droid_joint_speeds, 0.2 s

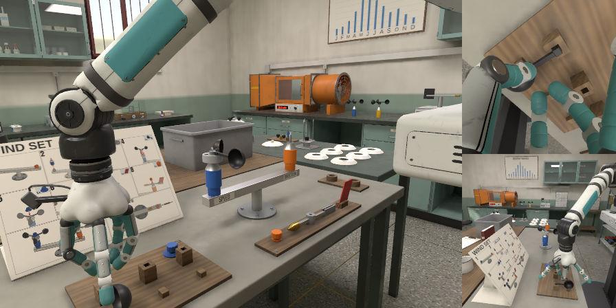R joints -50 61 70 0 50 136, 485 509 97, 0 0 -100, 7 -100 0, 21, tips 0 -18 147, 108 -35 134, 11 15 146, -11 15 147, -112 -36 129. Torso joints 796. Base. Camera -9 616 380, 77 -60 -22, -62 -79 -3

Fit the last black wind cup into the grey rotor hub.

[0.00, 0.07, 0.00, -0.01, -0.10, 0.01, 0.87, 0.000, 0.000, 0.000, 0.000, 0.000, 0.000, 0.000, 0.000, 0.000, 0.000, 0.000, 0.000, 0.000, 0.000, 0.000, 0.000, 0.000, 0.000, 0.00]
